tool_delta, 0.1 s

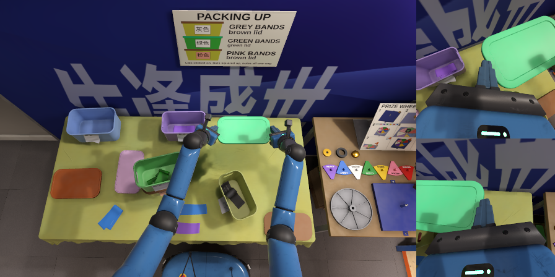R 296 1152 516, -18 65 74, 97 -1 24, 0. L 32 1155 519, 40 72 57, 82 0 -57, 0. Base. Camera 2247, 0 93 38, 100 0 0

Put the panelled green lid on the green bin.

R500497501502500500501 L502504502499501500500 B499500499
